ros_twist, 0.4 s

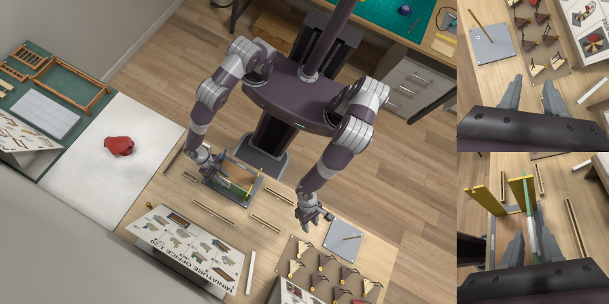R 438 -97 139, 1 69 -72, 100 0 2, 33. L 449 300 214, 25 49 -83, 89 -46 -1, 39. Base. Camera 785 0 1329, -37 -11 -92, -49 87 9

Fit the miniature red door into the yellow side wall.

right_twist: {linear: {x: -0.001, y: -0.003, z: 0.010}, angular: {x: 0.00, y: 0.00, z: 0.00}}
right_gripper: {position: 0.033}
left_twist: {linear: {x: 0.001, y: -0.001, z: 0.000}, angular: {x: 0.00, y: 0.00, z: 0.00}}
left_gripper: {position: 0.039}
cmd_vel: {linear: {x: 0.000, y: 0.000}, angular: {z: 0.000}}
